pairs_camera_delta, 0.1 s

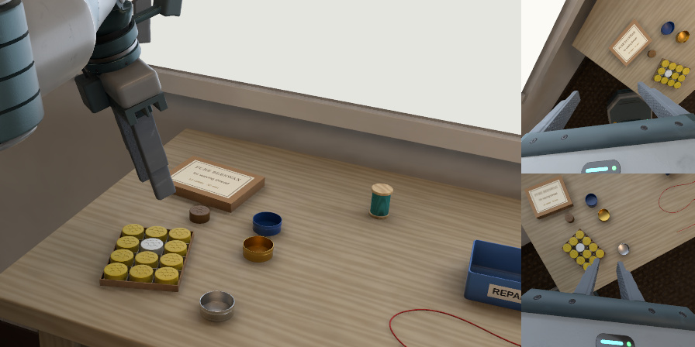R -128 5 954, 19 78 59, 51 43 -74, 38. L -207 -241 1258, -5 89 46, 38 44 -81, 128. Camera 631, 4 -89 -46

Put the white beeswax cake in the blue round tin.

R: position x=-10 y=+13 z=+63 rotation rx=+3.8 ry=-0.1 rz=-6.0 | L: position x=+0 y=+0 z=+0 rotation rx=+0.0 ry=+0.0 rz=-0.1
